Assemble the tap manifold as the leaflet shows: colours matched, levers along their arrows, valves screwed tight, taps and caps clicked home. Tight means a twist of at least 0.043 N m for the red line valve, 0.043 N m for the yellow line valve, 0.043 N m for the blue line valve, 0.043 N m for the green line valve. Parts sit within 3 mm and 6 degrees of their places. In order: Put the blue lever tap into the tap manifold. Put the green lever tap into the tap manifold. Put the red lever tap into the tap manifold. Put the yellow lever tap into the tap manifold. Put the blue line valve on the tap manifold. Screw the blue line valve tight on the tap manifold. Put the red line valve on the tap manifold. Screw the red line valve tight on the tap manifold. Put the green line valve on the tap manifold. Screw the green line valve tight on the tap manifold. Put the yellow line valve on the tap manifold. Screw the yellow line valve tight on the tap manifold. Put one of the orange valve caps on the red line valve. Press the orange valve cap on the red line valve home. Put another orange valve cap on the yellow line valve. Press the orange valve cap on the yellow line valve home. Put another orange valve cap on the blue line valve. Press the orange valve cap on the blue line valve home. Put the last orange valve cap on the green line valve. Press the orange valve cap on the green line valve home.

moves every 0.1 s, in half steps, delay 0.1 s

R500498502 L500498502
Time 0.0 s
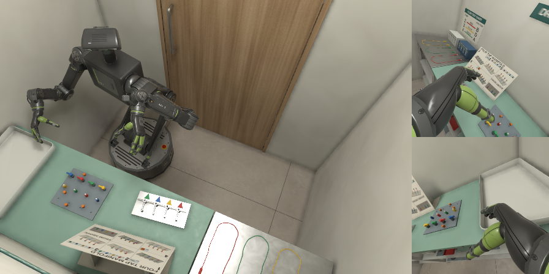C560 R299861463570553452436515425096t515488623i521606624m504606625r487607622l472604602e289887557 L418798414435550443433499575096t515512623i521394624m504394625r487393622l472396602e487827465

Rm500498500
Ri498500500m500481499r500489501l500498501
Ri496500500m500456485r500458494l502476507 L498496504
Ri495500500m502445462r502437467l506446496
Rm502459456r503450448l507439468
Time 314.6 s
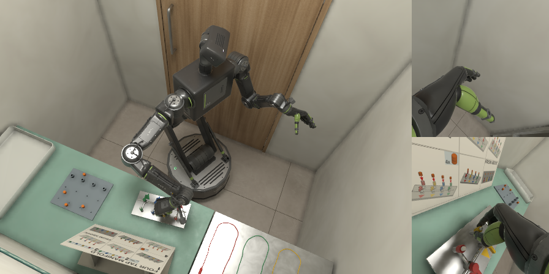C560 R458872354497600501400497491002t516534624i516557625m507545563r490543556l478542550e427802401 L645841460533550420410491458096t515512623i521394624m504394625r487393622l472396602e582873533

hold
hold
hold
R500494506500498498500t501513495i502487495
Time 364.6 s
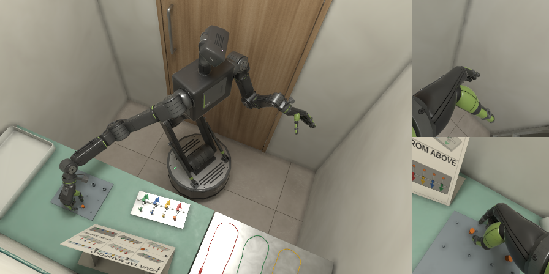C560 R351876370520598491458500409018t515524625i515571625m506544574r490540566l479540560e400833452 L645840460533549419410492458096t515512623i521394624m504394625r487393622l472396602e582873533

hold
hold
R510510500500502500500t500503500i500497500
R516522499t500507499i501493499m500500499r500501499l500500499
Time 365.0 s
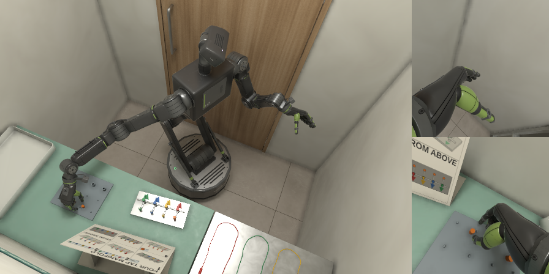C560 R351876370520598491457500410018t515524625i515571625m506544574r490540566l479540560e400833452 L645840460533549419410492458096t515512623i521394624m504394625r487393622l472396602e582873533

R514524498t500502500i500498500m500500501r500501500l500499500
R508516498t501506499i501494499m500500499r500500499l500500499
R504508500t500501500i500499500m500500501r500500501l500500501
R502502500t500499500i499500500
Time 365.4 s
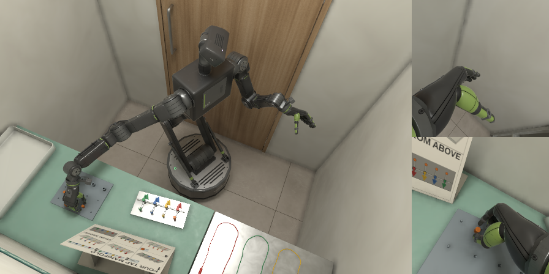C560 R353881369520598491457500410010t515530624i516565625m506543573r490540565l479539559e402836453 L645840460533549419410492458096t515512623i521394624m504394625r487393622l472396602e582873533

R502500500
Ri500501500
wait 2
Rt500504500i500497500
R504498502
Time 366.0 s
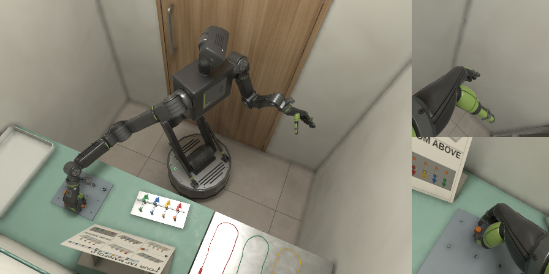C560 R353882369520598491457500410012t515528624i515566625m506543574r490540566l478539560e402836453 L645840460533549419410492458096t515512623i521394624m504394625r487393622l472396602e582873533

Rt500505500i500497500
Rt500504500i500496500
Rt500504500
Rt500504500i500496500
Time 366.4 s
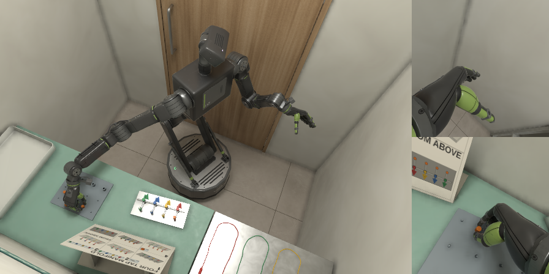C560 R353882369520598491457500410005t515533624i516562625m506543574r490540566l478539560e402837453 L645841460533549419410492458096t515512623i521394624m504394625r487393622l472396602e582873533

Rt500505500i501496500
Rt500502500i500499500
Rt500506498i500495499m500500499r500500499l500500499
Rt501511496i501491497m500500497r500500497l501500497
Rt501514495i502488496
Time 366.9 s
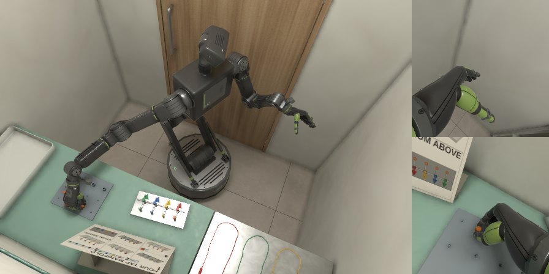C560 R353882369520598491457501410003t515534625i516560626m506543574r490541566l478539559e402836453 L645841460533549419410492458096t515512623i521394624m504394625r487393622l472396602e582873533

Rm500500497r500500497l501500497
R502494502t500510497i501491497m500500497r500500497l501500498
R502488502t500506498i501494498m500500497r500500497l500500498
R502482500m500500497r500500497l500500498
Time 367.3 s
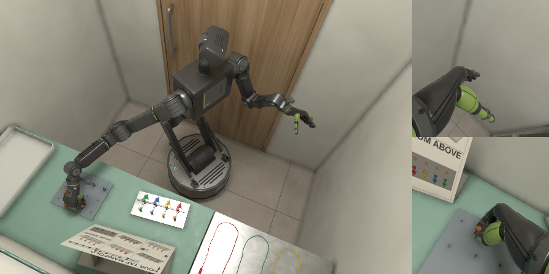C560 R353882369520598491457500410002t515535624i516560625m506544570r490540562l479539556e402836453 L645840460533549419410492458096t515512623i521394624m504394625r487393622l472396602e582873533

R502476500m500500497r500501498
R502478500m500500497l500501498
hold
R502494500
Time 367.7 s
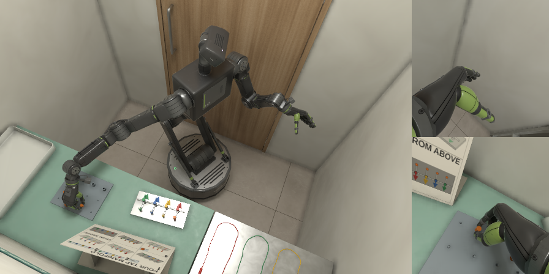C560 R353878369520598491457500410002t515535624i516560625m507544566r490541559l479540554e401835453 L645840460533549419410492458096t515512623i521394624m504394625r487393622l472396602e582873533

hold
hold
R504496502
hold
R502498502
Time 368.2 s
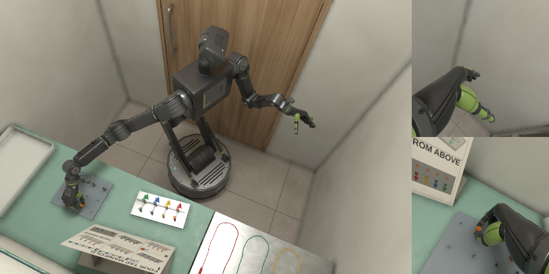C560 R354878369520598491457500410002t515535624i516560625m507544566r490541559l479540553e401835453 L645840460533549419410492458096t515512623i521394624m504394625r487393622l472396602e582873533

hold
R510490498
R526478497
R550470496500498502500
R574468492498498502500t501507498r499501499
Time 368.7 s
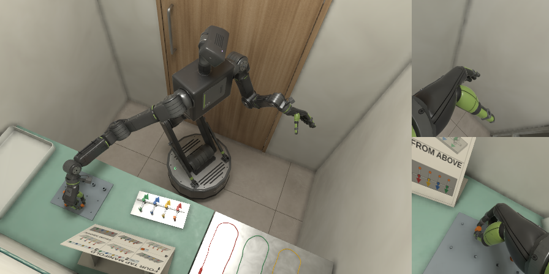C560 R356876369520598491457500410002t515535624i516560625m507544566r490541559l479540553e401836455 L644840460533549420410492458096t515512623i521394624m504394625r487393622l472396602e582873533

R590470489498498500500t501508498i501492498
R596474487498498500500t501510498i501491497m500501499r500501498l500501499
R601478485t502511497i502489496m500501498r500501498e505510518
R601480485498496500500t502512497i502488496m500501498l500501499
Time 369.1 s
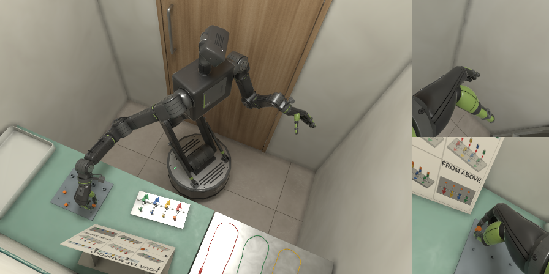C560 R373870366519598490458499409002t515535624i516560625m507544565r490542558l478541553e402840462 L645841460533549420410492458096t515512623i521394624m504394625r487393622l472396602e582873533

R600482487t502513496i502487496m500500498
R602482487r500500499l500500499
R603482485500496498500
R601484485498496500500
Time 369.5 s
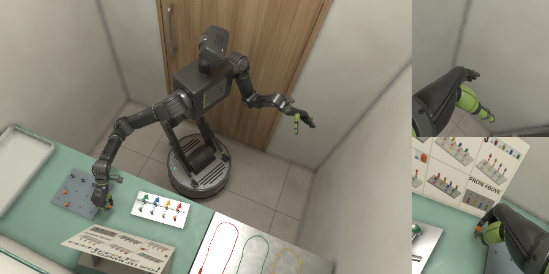C560 R395866363519598489460498408002t516535625i516559625m507545563r490543557l478542552e404842463 L645841460533549420410492458096t515512623i521394624m504394625r487393622l472396602e582873533

R601486485
R602486487498498500500
R602488487498496498500
R603490485e501496464
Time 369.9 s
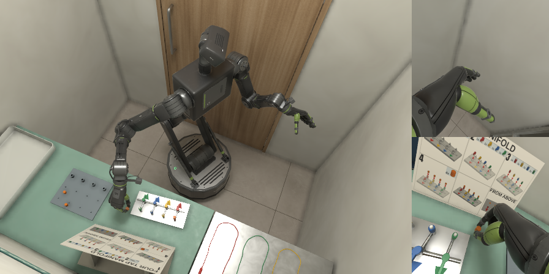C560 R417864360519598489462497408002t516535625i516559626m507545563r490543556l478541551e405844459 L645841460533549420410492458096t515512623i521394624m504394625r487393622l472396602e582873533

R601490485500496500500
R603492485498496500500
R598494487
R592498489498498500500
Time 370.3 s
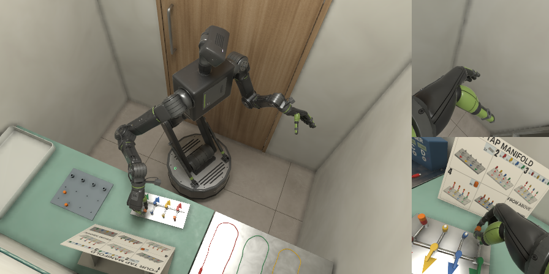C560 R439863357519597488464496407002t516535625i516559626m507545563r490543556l478541551e406843450 L645841460533549420410492458096t515512623i521394624m504394625r487393622l472396602e582873533

R576502490
R556508494
R534506497
R516502501t500509497i502491497r500501499
